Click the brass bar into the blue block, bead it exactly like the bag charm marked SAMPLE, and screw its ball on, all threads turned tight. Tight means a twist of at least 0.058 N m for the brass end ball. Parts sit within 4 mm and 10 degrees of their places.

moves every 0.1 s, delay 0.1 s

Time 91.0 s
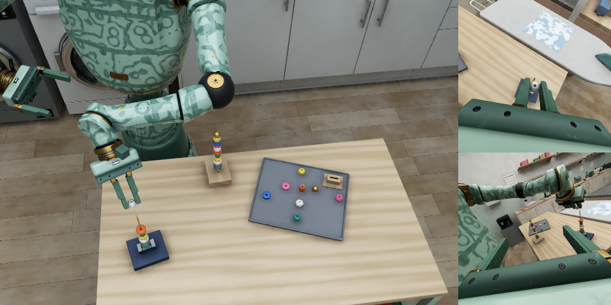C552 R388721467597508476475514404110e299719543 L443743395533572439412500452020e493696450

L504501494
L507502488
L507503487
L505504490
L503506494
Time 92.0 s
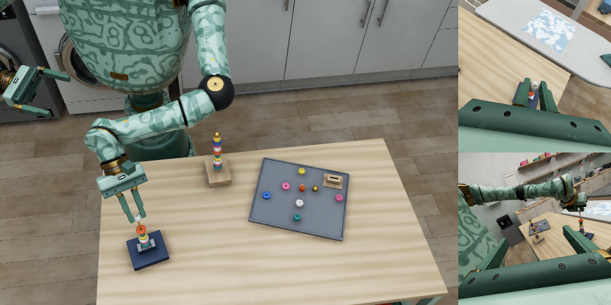C552 R388721467597508476475514404110e299719543 L445752390533572439412500453020e493699451

L501528500
L500520500500500500497
L500510501
L501503501
hold
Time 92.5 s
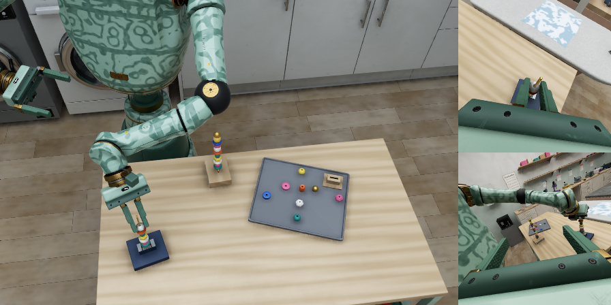C552 R388721467597508476475514404110e299719543 L445763390533572439412500453020e491705453

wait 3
L500500500500500500520
hold
hold
L500499501
L498498505
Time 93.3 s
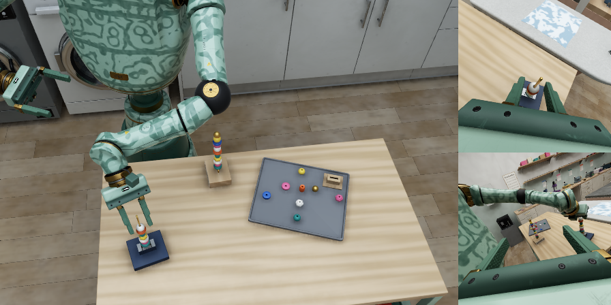C552 R388721467597508476475514404110e299719543 L446763390533572439412500453040e491705453

L493496514
L496496523500499500500
L507497528500498500500
L526499526500496500500
L544502520500494499500e537498508
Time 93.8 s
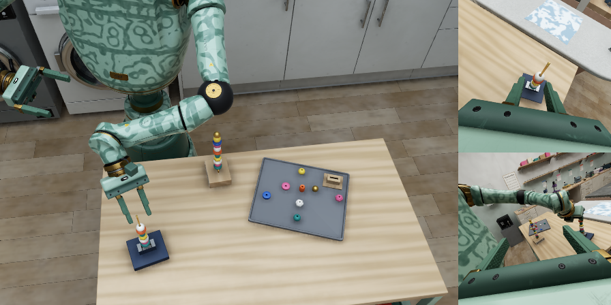C552 R388721467597508476475514404110e299719543 L445762399533572439412500452040e494706454

L555504515500492499500e541495510
L557505513500492499500
L558505513500492499500
L558505513500492499500
L558504513500492499500
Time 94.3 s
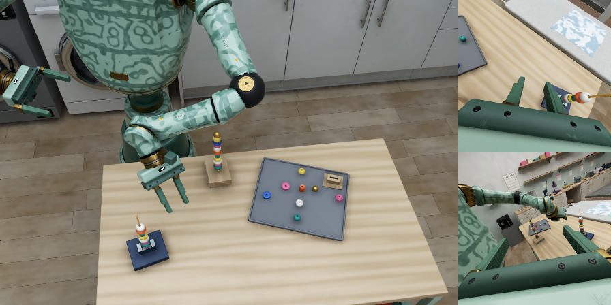C552 R388721467597508476475514404110e299719543 L471763407541572444419500441040e515704460

L557504513499492499500
L558505513499492500497
L557505513500493500500
L557505513500493499500
L556504513500493499500
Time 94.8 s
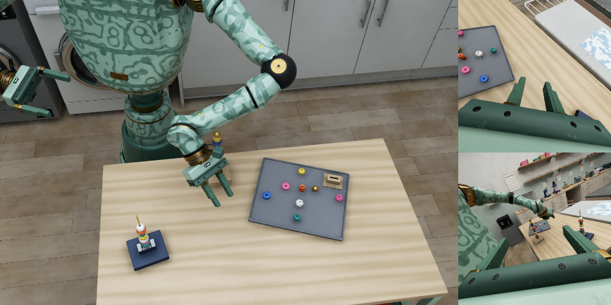C552 R388721467597508476475514404110e299719543 L502766414549571449428500431037e535699472

L556505514500492499500
L556505514499492500500
L556507514499493500500
L556508513500493500500
L556511513500492499500
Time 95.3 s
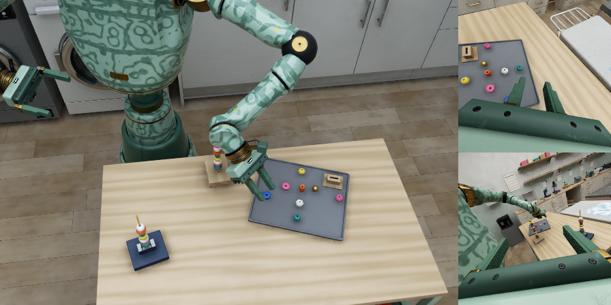C552 R388721467597508476475514404110e299719543 L531769421555570455437500422037e547692486

L555512513499492499500
L553515513499493500500
L553517513500494500500
L553518513500494500497
L551520513499493500500
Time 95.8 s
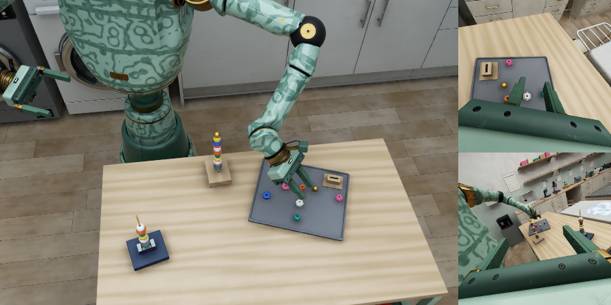C552 R388721467597508476475514404110e299719543 L560777428562570463448500415037e552688494

L546520511499494499500
L539518509500495499500
L530514507500496500500e497504495
L520510506500497500500
L511504503
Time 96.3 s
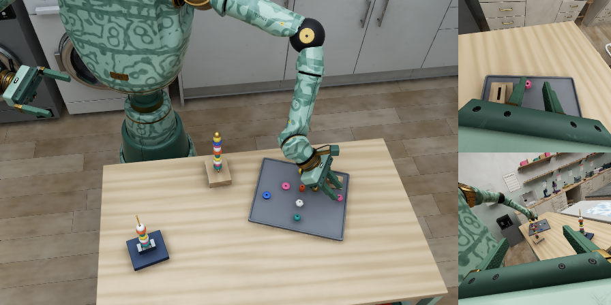C552 R388721467597508476475514404110e299719543 L583787434565569469457501410034e552691494

L504502502
hold
hold
hold
hold
L501509501499500500500
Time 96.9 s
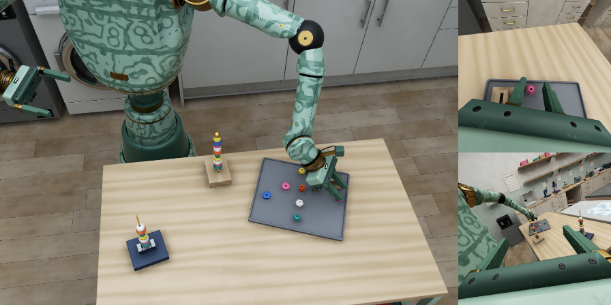C552 R388721467597508476475514404110e299719543 L586788435566569470458501409034e551691494

L502518502
L502520502
L500516501500499500500
L500508500
hold
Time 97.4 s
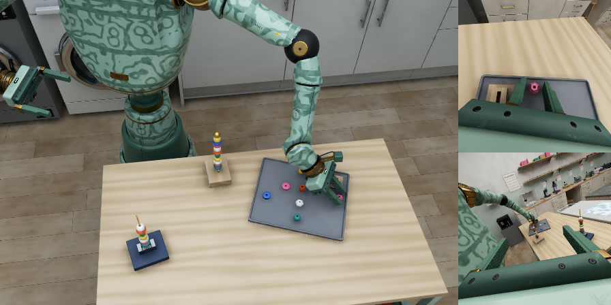C552 R388721467597508476475514404110e299719543 L587796435566569470459500409034e549696491

L500500501
L499500501500500500482
hold
hold
hold
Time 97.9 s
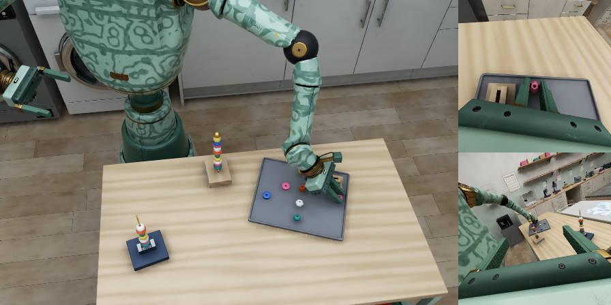C552 R388721467597508476475514404110e299719543 L587796435566569470459500409020e548697491

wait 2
L500489500
L498478500500501500500
L489469497500502500500
L476466493500504500500
L462471490500506500500
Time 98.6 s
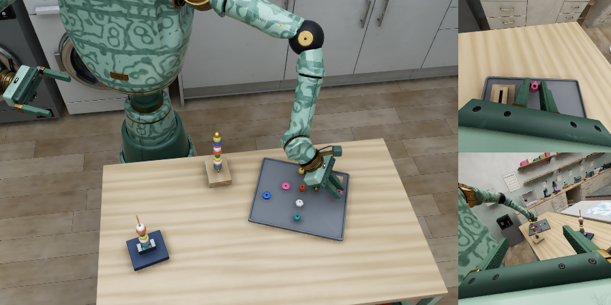C552 R388721467597508476475514404110e299719543 L584786434566569469457500410020e551691494

L452479487500507500500
L447482485500508500500
L445483484500508500500
L445483485500508500500
L445483485500508500500
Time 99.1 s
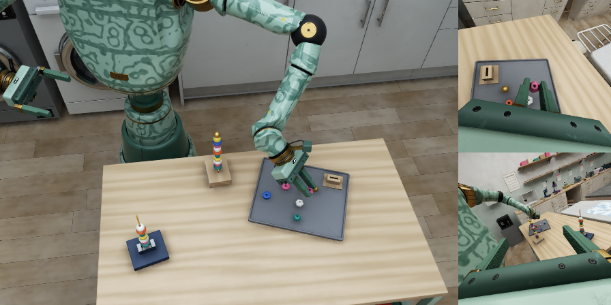C552 R388721467597508476475514404110e299719543 L558775427561569460445500416020e553688494

L446483485501509500500
L446483484500509500500
L445483485500508500500e487507479
L445483486500508500500
L445482485500508500500
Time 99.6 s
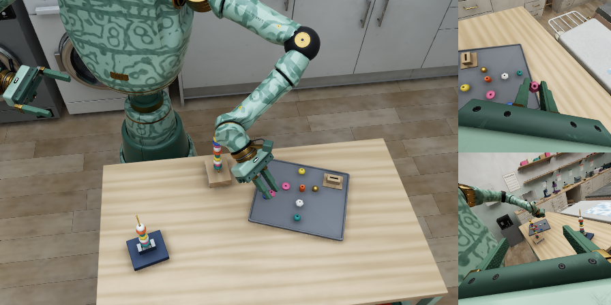C552 R388721467597508476475514404110e299719543 L529766419554569451433500426020e548691487

L446483486500508500500
L446483485500508500500
L446483486500509500500
L445483486500509500500
L445482486500508500500
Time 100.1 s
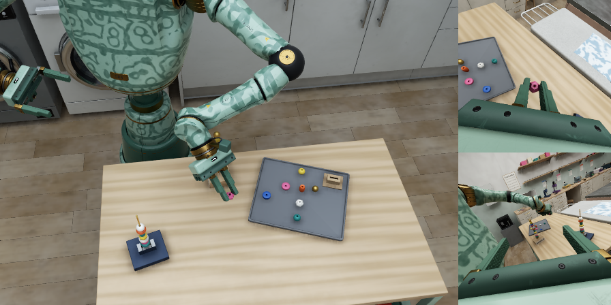C552 R388721467597508476475514404110e299719543 L500757411546569444423500437020e538696474

L446482486500508500500e468502474
L446482486500508500500
L446483486500508500500
L446483486500508500500
L445484486500509500500
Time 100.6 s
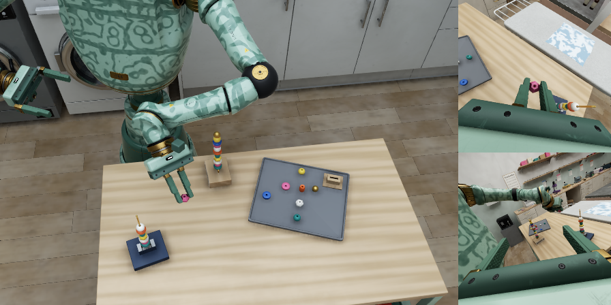C552 R388721467597508476475514404110e299719543 L471748403538569438415500448020e520698461

L446487487499509501500
L452491489499509501500
L460494490500508501500
L472497493500507500500
L482500496
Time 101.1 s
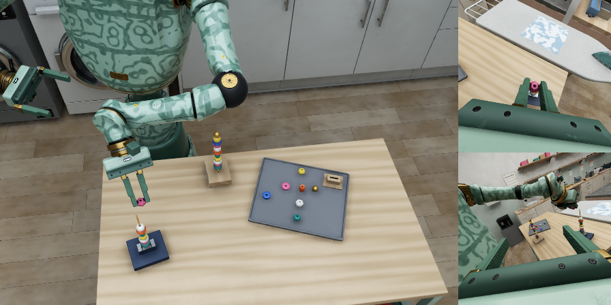C552 R388721467597508476475514404110e299719543 L446743397528569433408500461020e501698453

L492500498500502501500
L498500499500501501500
hold
L501500501
hold
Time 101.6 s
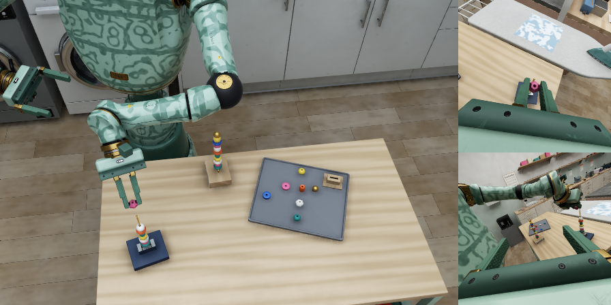C552 R388721467597508476475514404110e299719543 L443743396526569432407500464020e498698452

hold
hold
L503501494
L505502488
L505502487
L504503489
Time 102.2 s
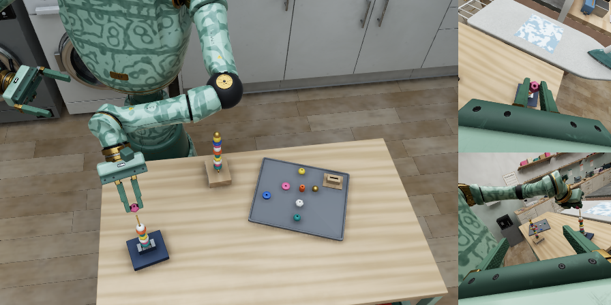C552 R388721467597508476475514404110e299719543 L444744392526569433407500464020e498698452

L503505494
L501507498
L500509500
L500513501
L501519501
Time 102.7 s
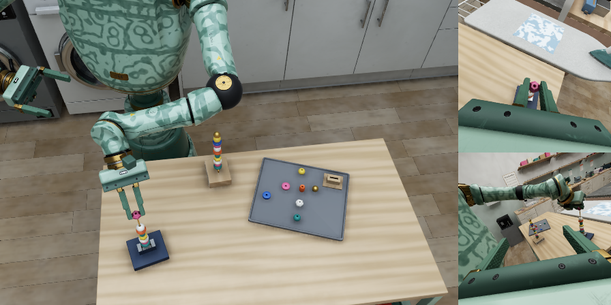C552 R388721467597508476475514404110e299719543 L445748390526569432407500464020e498699452

L500523500
L500522500e496506501
L500516500
L500508501
hold
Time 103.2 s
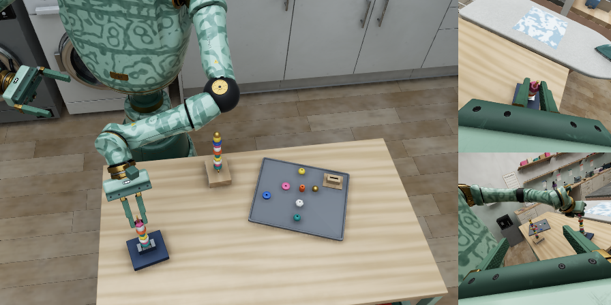C552 R388721467597508476475514404110e299719543 L445758390526569432407500464020e497702453

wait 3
L500499500
hold
hold
L500499500500500500520
hold
hold
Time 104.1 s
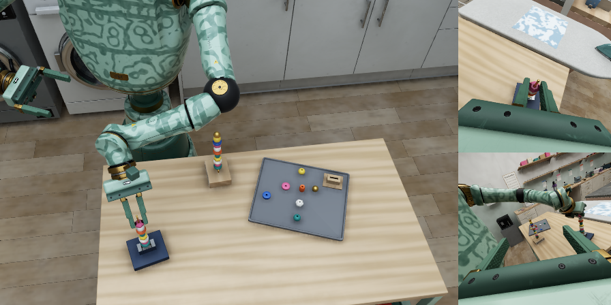C552 R388721467597508476475514404110e299719543 L445758390526569432407500464035e496703453

hold
L500499502
L497497510
L495496519
L503496527
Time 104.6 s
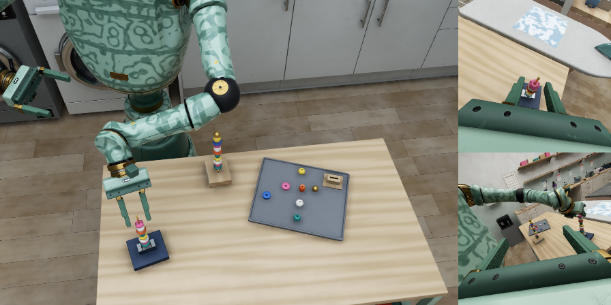C552 R388721467597508476475514404110e299719543 L444757393526569432407500464040e497703453

L516497529500501500497
L534500524501502500497
L549503516501502499500
L556505511501502500500
L556506509501503500500
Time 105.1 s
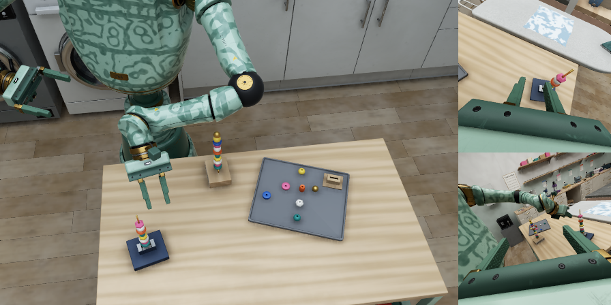C552 R388721467597508476475514404110e299719543 L459757404524569432406500467037e512703458

L556506507501503500500
L556508506501504500500
L556509505501504500500
L556509505501504500500
L555510505501504500500
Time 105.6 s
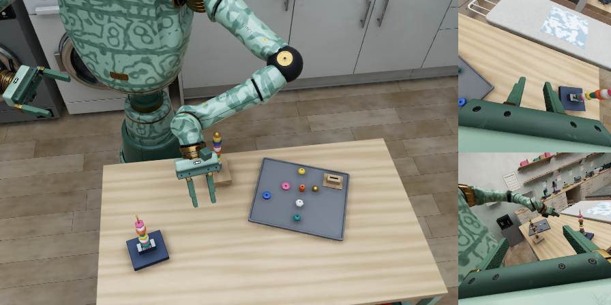C552 R388721467597508476475514404110e299719543 L488761408519571432404500474037e537696473

L553512508501504501497
L551515512501504501497
L549519517501504500500
L545523524
L539526530500499500500
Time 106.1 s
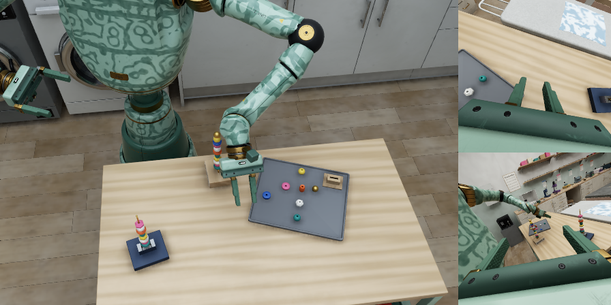C552 R388721467597508476475514404110e299719543 L516769415513572432402500481034e551688490

L532529534499497500500
L525530535499497500500
L518527533499497500500
L512523529
L507517522
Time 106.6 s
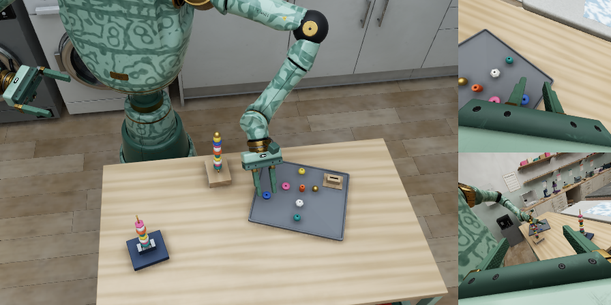C552 R388721467597508476475514404110e299719543 L529784432516572432403500477034e554687498

L504511514500499500500
L502505507
hold
hold
L500500500
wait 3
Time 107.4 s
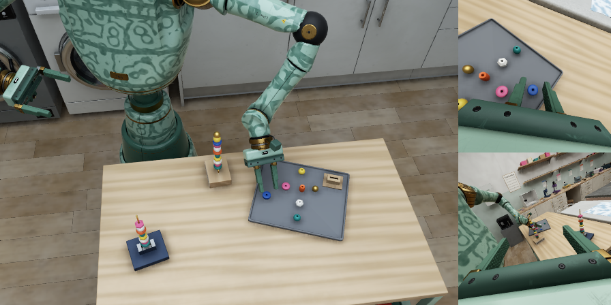C552 R388721467597508476475514404110e299719543 L531788437516572433403500476034e554688499

L499509500
L498518499e493513489
L499520499500499499500e492514488
L499515498
L500509501500500500500
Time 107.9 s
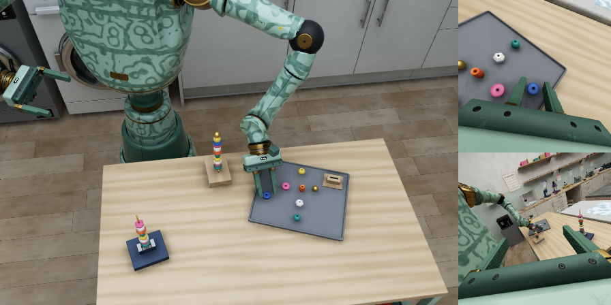C552 R388721467597508475475514404110e299719543 L530795437517572433403500475034e552692495

L500502501
hold
L500499500500500500487
hold
hold
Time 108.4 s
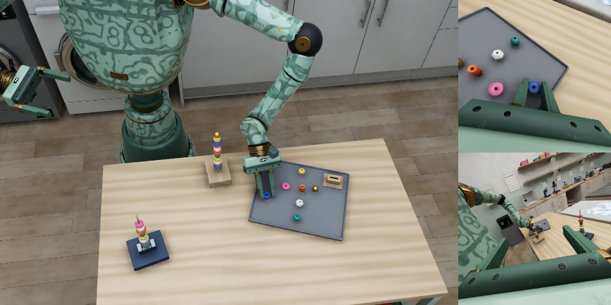C552 R388721467597508476475514404110e299719543 L530796437517572433403500476025e551694495

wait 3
L500489500
L499478499
L497467493
L494461484500499500500
L489459473
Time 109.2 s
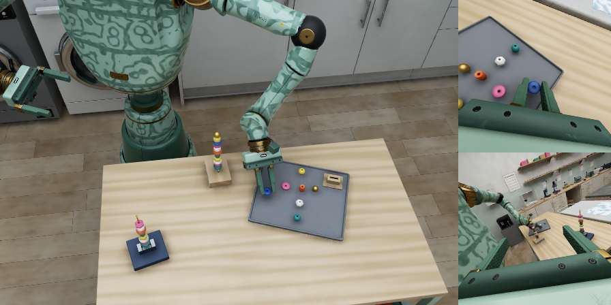C552 R388721467597508476475514404110e299719543 L530788436517572432403500476025e553689497

L483462465500498500500
L474466464500497500500
L465471467501497500500
L458476471501496500500
L453480475500496500500
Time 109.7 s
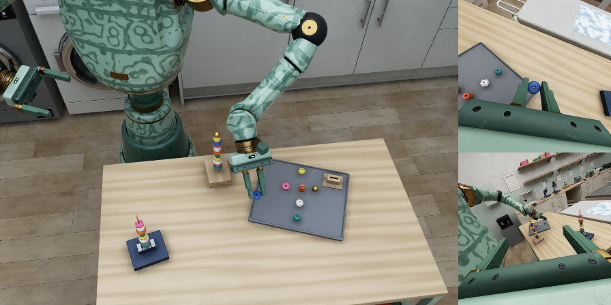C552 R388721467597508476475514404110e299719543 L519769419520572434404500472025e552687493

L451482477500496500500e475513463
L451483478500496500500e471512462
L450482479500496500500e468510463
L449482481500496500500e465509464
L449481485500496500500
